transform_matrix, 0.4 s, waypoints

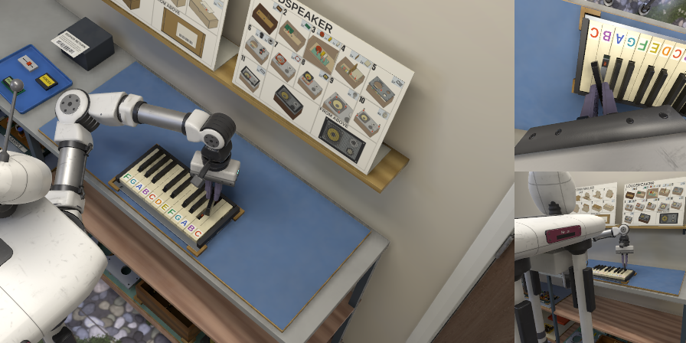R 621 -110 89, -9 -4 -99, -44 90 0, 9. Base. Camera -78 -715 1480, 48 33 -81, 65 -76 7
matrix: -0.895 -0.437 -0.094 0.621 -0.434 0.900 -0.045 -0.110 0.104 0.001 -0.995 0.089; gripper: 0.009
base: 0.000 0.000 0.000

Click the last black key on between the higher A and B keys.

matrix: -0.994 -0.014 -0.104 0.609 -0.014 1.000 0.000 -0.113 0.104 0.001 -0.995 0.078; gripper: 0.000
base: 0.000 0.000 0.001
